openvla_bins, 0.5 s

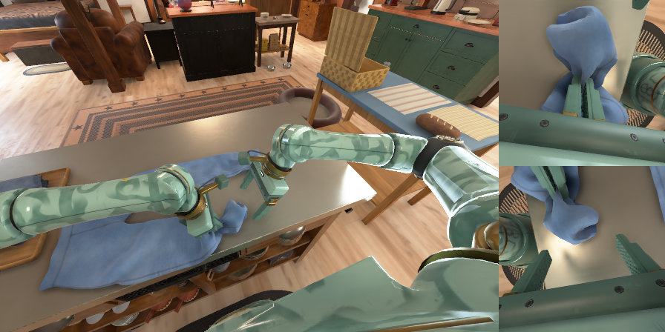R 3 95 507, -45 70 56, -34 -71 62, 93. L -89 156 495, 29 55 78, 34 71 -62, 5. Base. Head -20 49. Camera 1409, 0 -66 -75

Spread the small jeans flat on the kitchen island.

112 146 139 128 127 127 216 128 128 128 128 128 128 0 128 128 128 128 128
